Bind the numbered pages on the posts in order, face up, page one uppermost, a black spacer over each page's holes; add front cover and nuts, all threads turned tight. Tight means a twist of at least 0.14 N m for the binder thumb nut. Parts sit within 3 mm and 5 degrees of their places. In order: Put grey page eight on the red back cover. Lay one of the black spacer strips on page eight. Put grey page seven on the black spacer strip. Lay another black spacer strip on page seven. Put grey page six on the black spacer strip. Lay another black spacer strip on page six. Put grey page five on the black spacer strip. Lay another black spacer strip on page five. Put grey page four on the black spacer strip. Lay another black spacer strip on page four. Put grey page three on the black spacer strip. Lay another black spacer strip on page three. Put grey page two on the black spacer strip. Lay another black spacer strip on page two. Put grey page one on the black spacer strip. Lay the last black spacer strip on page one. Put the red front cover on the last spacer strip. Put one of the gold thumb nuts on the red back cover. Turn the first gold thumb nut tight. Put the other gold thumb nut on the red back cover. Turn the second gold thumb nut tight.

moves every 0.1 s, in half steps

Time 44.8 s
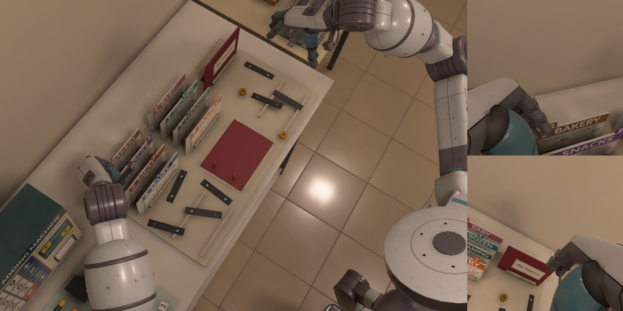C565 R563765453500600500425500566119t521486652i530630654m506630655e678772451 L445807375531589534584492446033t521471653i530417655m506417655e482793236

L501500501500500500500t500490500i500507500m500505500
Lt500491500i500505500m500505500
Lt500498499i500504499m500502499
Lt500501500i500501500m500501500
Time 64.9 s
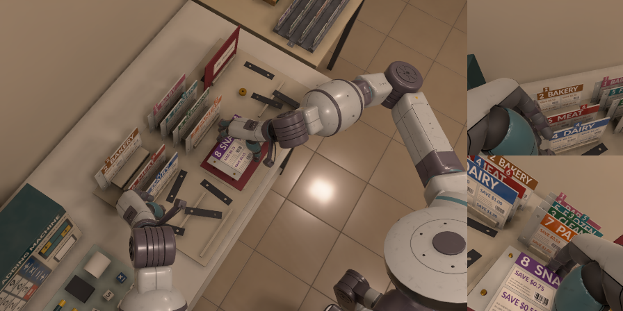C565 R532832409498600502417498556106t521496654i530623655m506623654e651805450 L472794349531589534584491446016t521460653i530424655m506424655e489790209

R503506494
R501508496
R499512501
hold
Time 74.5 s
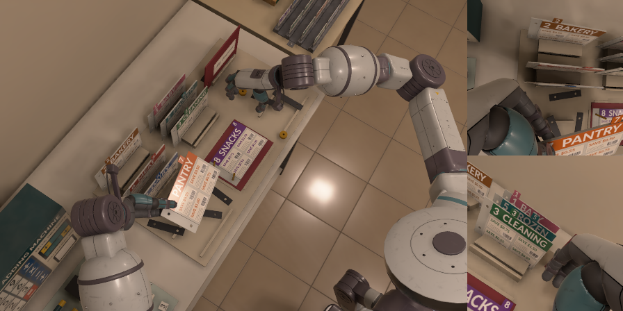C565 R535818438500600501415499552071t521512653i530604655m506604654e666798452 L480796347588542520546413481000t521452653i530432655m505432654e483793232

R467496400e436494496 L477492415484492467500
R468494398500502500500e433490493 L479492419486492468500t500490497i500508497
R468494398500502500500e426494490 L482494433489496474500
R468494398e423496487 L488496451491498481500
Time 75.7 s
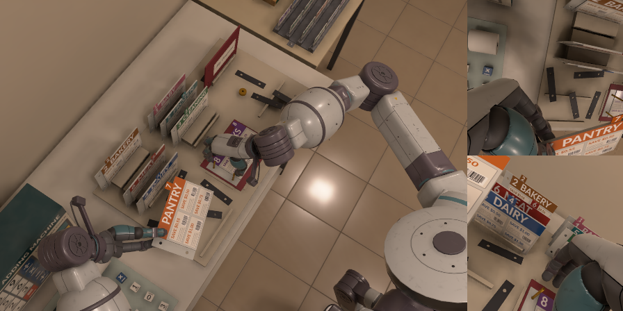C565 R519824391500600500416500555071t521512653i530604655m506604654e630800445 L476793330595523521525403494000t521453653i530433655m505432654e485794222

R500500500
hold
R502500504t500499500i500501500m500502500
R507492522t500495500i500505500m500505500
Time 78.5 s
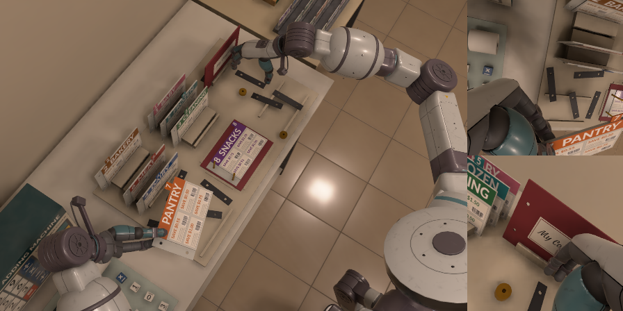C565 R544833478500600500413500549099t521498653i530617655m506617654e677802452 L476793330595523521525403493000t521453653i530433655m506432655e485794222

R500540500
R500536500
R500528500
R501516499
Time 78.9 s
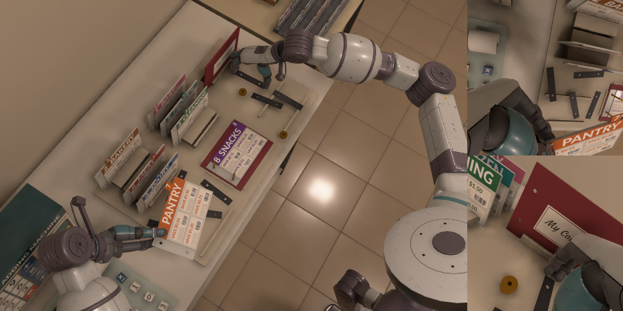C565 R543840478500600500413500549099t521498653i530617655m506617654e678805451 L476793330595523521525403493000t521453653i530433655m506432655e485794222

hold
R500506500m500500501
hold
Rt500503500i500499500m500497501
Rt500507501i500496500m500494501
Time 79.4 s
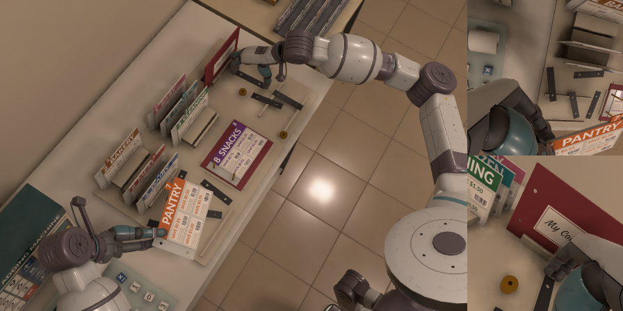C565 R543840478499600501413499549098t521499653i530617655m506618654e679805451 L476793330595523521525403493000t521453653i530433655m506432655e485794222

Rt500510500i500492500m500491500
Rt500511500i500490500m500488500
Rt500501500i500501500m500499500
Rt500501500i500501500
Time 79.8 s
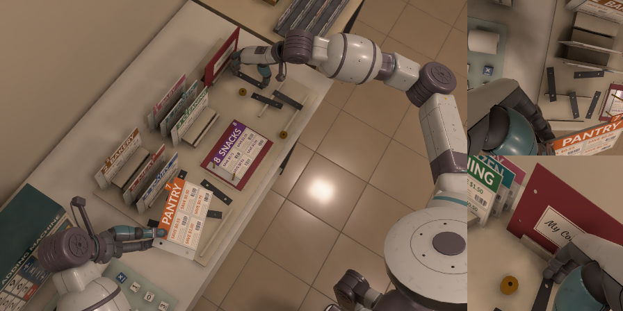C565 R543840478499600501413499549085t521506653i530611655m505613654e678805451 L476793330595523522525403493000t521453653i530433655m506432655e485794222

Rt500505501i500498500m501500500
Rt501512500i500491500m500495500
hold
Ri500493500m500494500
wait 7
R500506500
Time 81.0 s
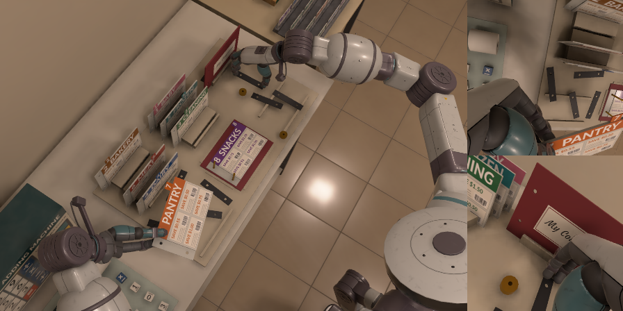C565 R543840478499600501413499549083t521507653i530609655m506613654e678805451 L476793330595523521525403493000t521453653i530433655m506432655e485794222

R500500500
R500486500
R500468494e496484502
R491458468e489476503
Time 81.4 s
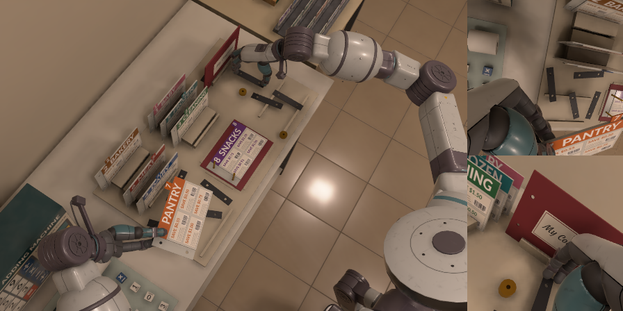C565 R543836477500600500413500549083t521507653i530609655m506613654e678804451 L476793330595523521525403493000t521453653i530433655m506432655e485794222

R483460436500502500500
R477472412
R472480402
R472486399499502499500
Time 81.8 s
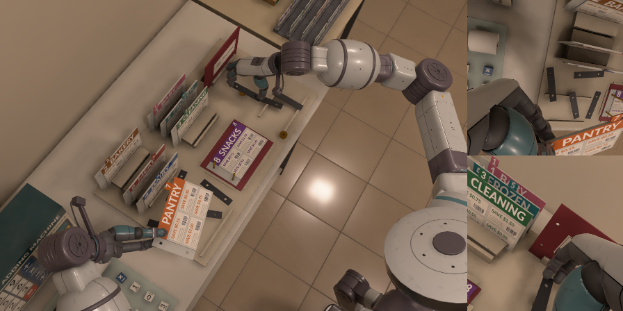C565 R539830461500600500413499550083t521507653i530609655m506613654e674802452 L476793330595523521525403493000t521453653i530433655m506432655e485794222

R474486401e459496501
R472486399500502500500e456492501
R472486399500502500500
R472488399499502499500
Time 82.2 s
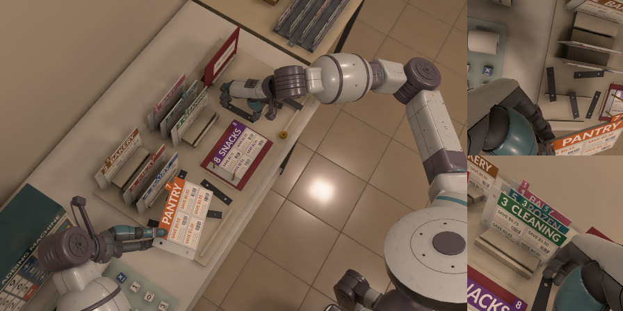C565 R532827436500600500415500552080t521509653i530610655m506608654e664801452 L476793330595523521525403493000t521453653i530433655m506432655e485794222

R472486399
R472486399e436492493
R472486399500502500500e434490492
R474486401e426492487
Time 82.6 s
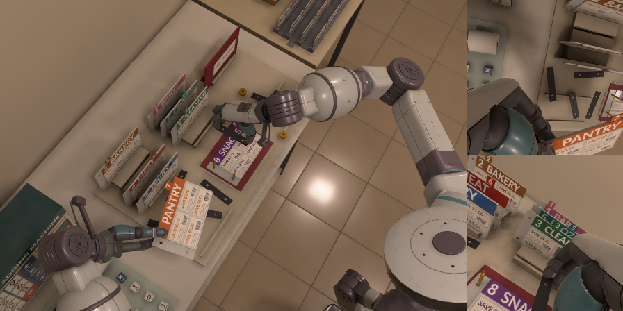C565 R526824415499600500415499553080t521509653i530610655m506608654e651800450 L476793330595523521525403493000t521453653i530433655m506432655e485794222

R474488401500502497500e424494485
R474488401e420490481
R474488406500502500500e424492480
R481500429e441500482
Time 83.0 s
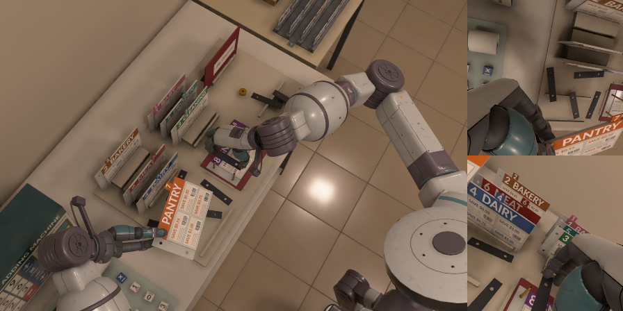C565 R521822397500600500416500554080t521509653i530610655m506608654e634799447 L476793330595523521525403493000t521453653i530433655m506432655e485794222

R488510457e465504488
R495510482
hold
hold
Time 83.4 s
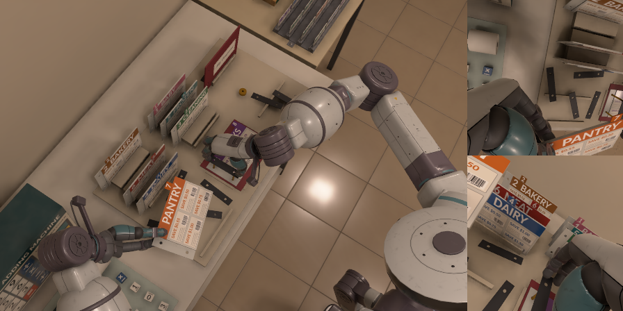C565 R519823391500600500416500555080t521509653i530610655m506608654e629799445 L476793330595523521525403493000t521453653i530433655m506432655e485794222

hold
R501502501496502502500
R503502506492502503500
R506502508492502503500
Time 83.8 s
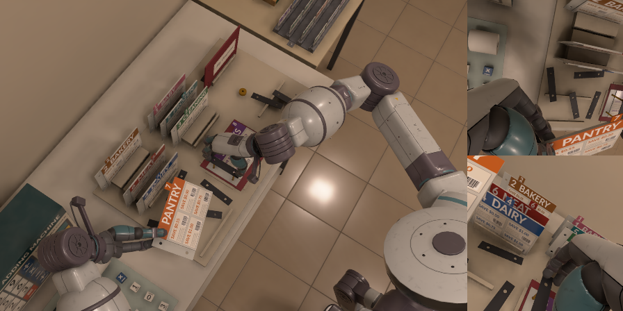C565 R520824391499600497417501555080t521509653i530610655m506608654e631801445 L476793330595523522525403493000t521453653i530433655m506432655e485794222

R505502507492502503500
R500504503
R499508501497500500500
R500510500
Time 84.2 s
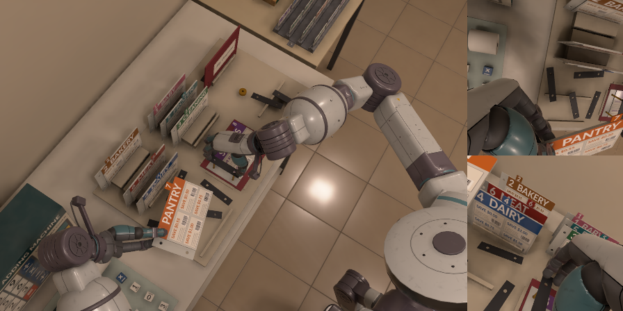C565 R520824392497600493417502556080t521509653i530610655m506608654e633803446 L476793330595523522525403493000t521453653i530433655m506432655e485794222

R501510501
R501512501
R500514500
R500516500
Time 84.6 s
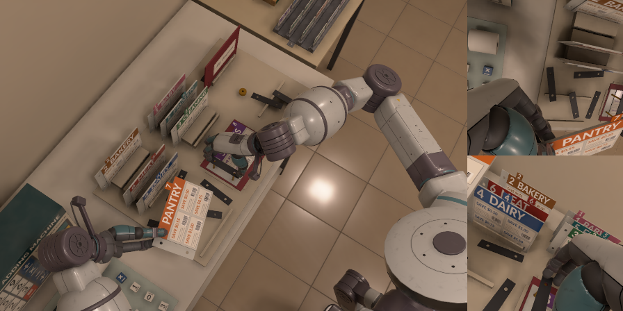C565 R520826392497600493417502556080t521509653i530610654m506608654e634804446 L476793330595523521525403493000t521453653i530433655m506432655e485794222

R499522501
R499520499
R500520494
R500512497t501511500i500490500m500495500
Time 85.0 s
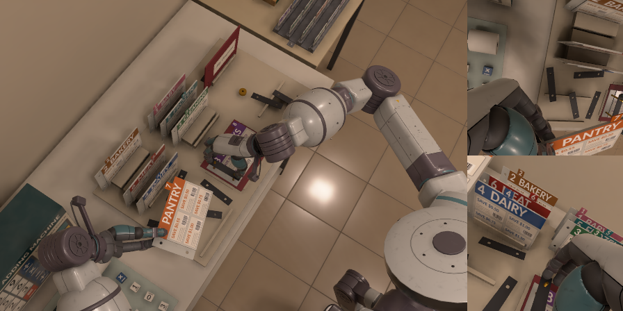C565 R520829392498600493417502556075t521513653i530608655m506608654e634805446 L476793330595523521525403494000t521453653i530433655m506432655e485794222

R500518500
R499518501i500489500
Rt501509500i500490500
Rt501507500i500491500m500501500
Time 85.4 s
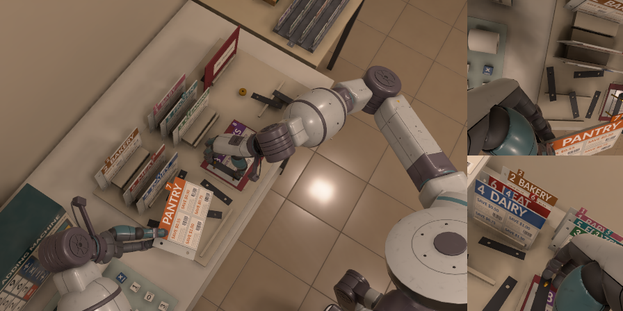C565 R520829392498600493417502556072t521513653i530608655m506603654e634806446 L476793330595523522525403493000t521453653i530433655m506432655e485794222

Rt501506500i500492500
Rt501504500i500493500m500502500
Ri500494500
R500518500t501504500
R500510500 Lt500489496i499507497m500504498
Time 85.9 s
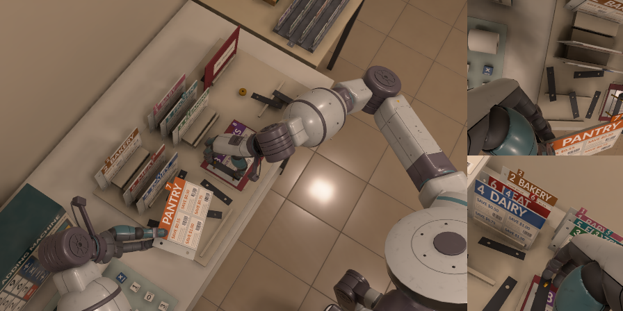C565 R520829392498600493417502556074t521512653i530608654m506605654e634806446 L476793330595523522525403493000t521453653i530433655m506432655e485794222

R500496500
R500482500e499484501
R500472500t501499500i499496500m500499500e496478502
R501474499i499496500
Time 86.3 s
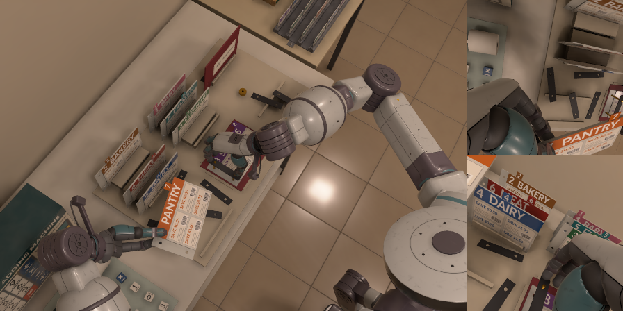C565 R520826392498600493417502556069t521515653i530604655m506605654e634803446 L476793330595523521525403493000t521453653i530432655m506432654e485794222

Rt500497500i500499500
Ri500501500
R499500501i500501500
hold
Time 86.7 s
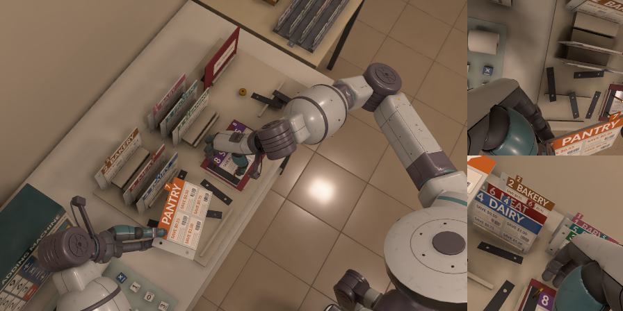C565 R520824392498600493417502556072t522512653i530604655m506604654e633802446 L476793330595523521525403493000t521453653i530432655m506432654e485794222

hold
Rt500498500i500502500m500502500
R500498500t500495500i500505500m500506500
Rt500491500i500508500m500509500
R500498500t500489500i500510500m500510500
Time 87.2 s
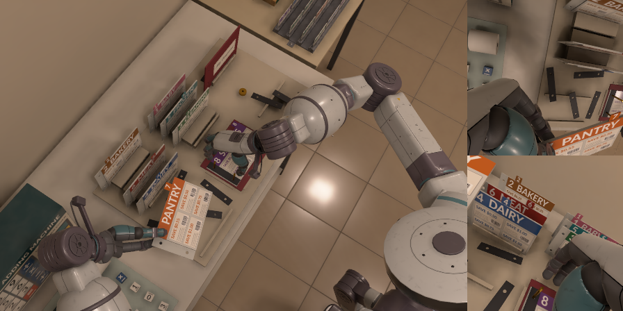C565 R520824392498600493417502556082t521507653i530609655m506610654e633802446 L476793330595523521525403493000t521453653i530432655m506432654e485794222

R500498500t500489500i500511500m500510500
R500492500t500489500i500510500m500511500
R500468500t500490499m500511500
R500440500t500490498i500508499m500510500
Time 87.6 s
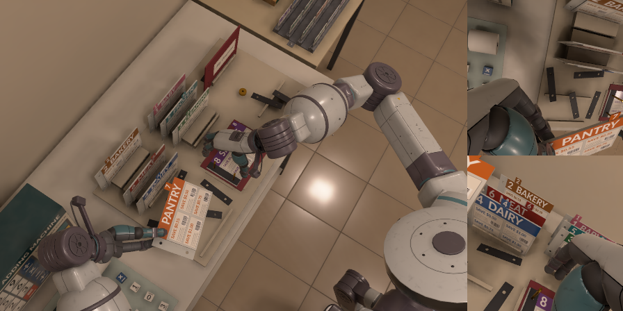C565 R520821392498600493417502556110t521492653i530622655m506624655e633801446 L476793330595523521525403494000t521453653i530432655m506432654e485794222

R499414499t500494499i500507499e484450499
R500398497501500501500e481440497 L503500503
R504394487506494508500e489442498 L517500520
R506404478509488514500 L532502542501500501500
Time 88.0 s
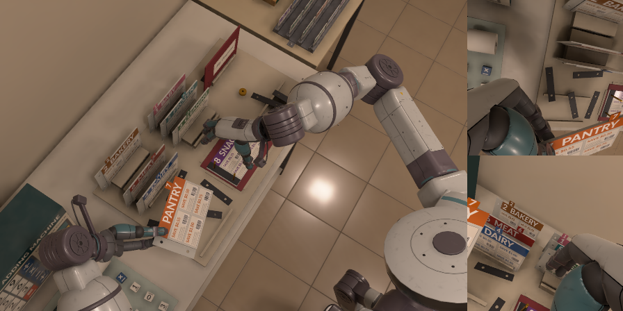C565 R520800391495600495416499555119t521486652i530630654m506630655e629789446 L477793332595523522525403493000t521453653i530432655m506432654e485794223

R508432470512482519500 L547504564e493500529
R510458466515478525500 L555502579500498503500
R508480464517476526500 L561502585500498503500
R507488466515478525500 L561502585
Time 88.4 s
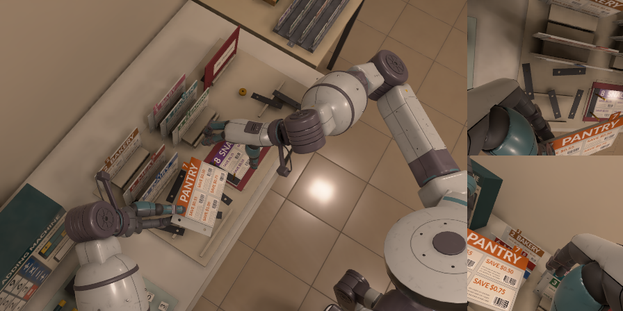C565 R521789384479598504411479540119t521486652i530630654m506630655e632787446 L489794347594525522527404493000t521453653i530432655m506432654e483795232

R505496477508486515500 L558504582501498501500
L556504578503498503500
R500502500499500501500 L546502563e495498544
R499504499500500503500 L532500545e497494530
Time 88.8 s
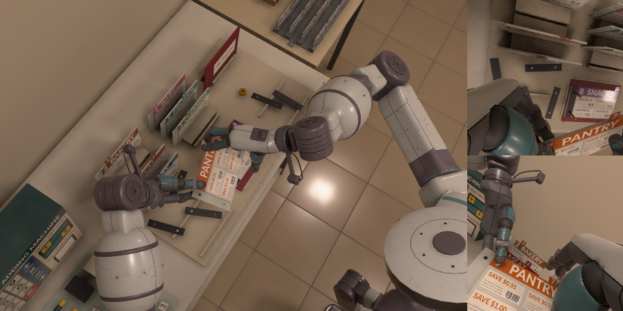C565 R521789381472596506410471534119t521486652i530630654m506630655e634789447 L500794363594526523528404492000t521453653i530432655m506432654e481796243

R495516487506492511500 L517500523
R490530478512484516500
R486544482509486514500e514538502
R484548494e510530501
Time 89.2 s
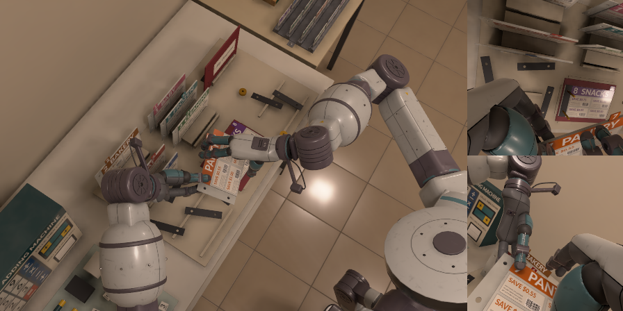C565 R520793379464593510411462526119t521486652i530630654m506630654e636794447 L503794366594526523528404492000t521453653i530432655m506432654e481795245

R489532501500498503500e501522499
R496512502e503510500
hold
hold
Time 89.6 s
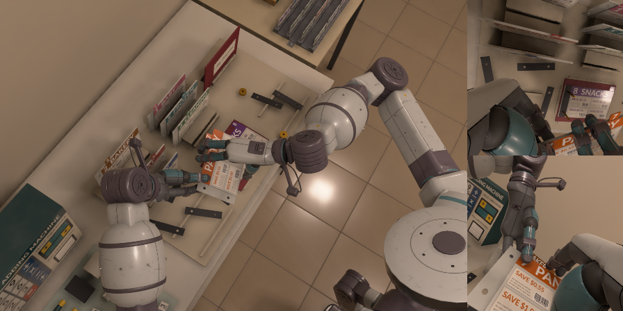C565 R518798379462592510411460524119t521486652i530630654m506630654e636797447 L502794366594526523528404492000t521453653i530432655m506432654e481795245

R497502503494498497500t500501500i500499500m500498500 L501502499499500501500
R495502506489498498500t500505501i500495501m500495500 L500500500
R495502506t500508501i500493501m500492500
R499500501497498500500t500508501i500491501m500490500
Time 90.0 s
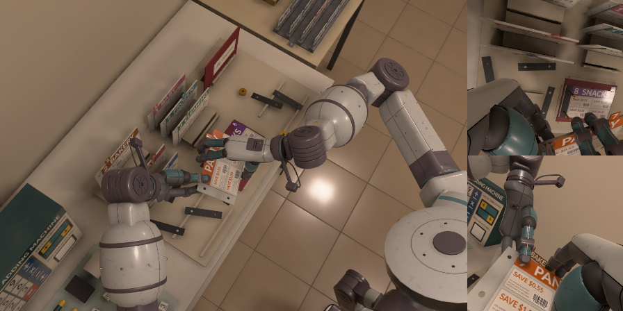C565 R517799379463593505411463525116t521490653i530626654m506626654e637798448 L503794366594527523529405493000t521453653i530432655m506432654e481795245

Rt500502500i500495500m500495500
Rt500502501i500501500m500499500
Rt500507501i500499500
Rt500513502i500495501m500498500
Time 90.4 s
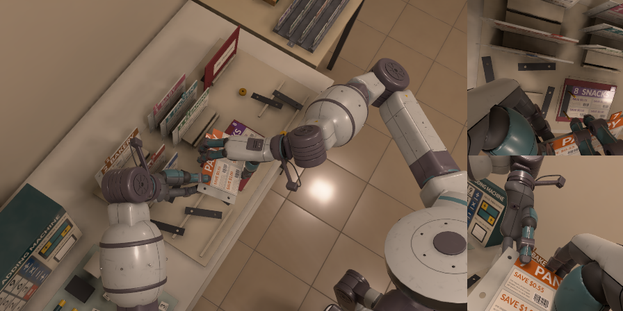C565 R517799379463593504410463524109t521492653i530622655m506621654e638798448 L503794366594527523529405493000t521453653i530432654m506432654e481795245

Rt500515502i500492501m500496500
Rm500495500 Lt499489497
Lt499492497i500505498m500503498
Rt501513502 L500500500t500497499i500502499m500501499
Rm500495501 Lt501500500i500499500m500499500
Lt500501500
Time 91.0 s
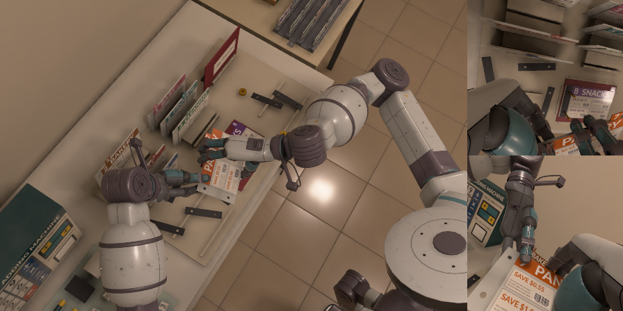C565 R517799379462593504410463524105t521495653i530621655m506621655e638798448 L502794366594527523529405493002t521454653i530431655m505431655e481795245

Lt500501500i500499500m500499500
L500500500t500501500i500499500m500499500
Lt500503500i500497500m500497500
Lt500506500i500494500m500494500
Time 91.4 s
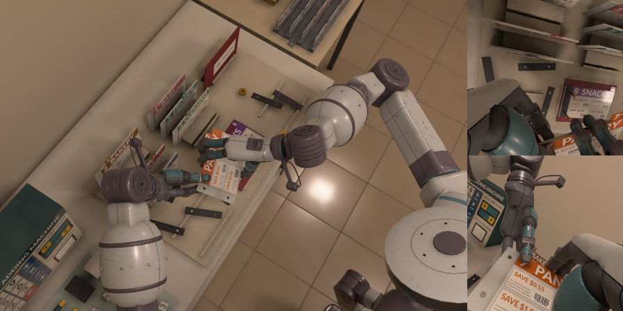C565 R517799379462593504410463524105t521495653i530621655m506621655e638798448 L502794366594527523529405493007t521456653i530429654m505429654e481795245

Lt500505500i500494500m500494500
hold
hold
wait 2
L499500499
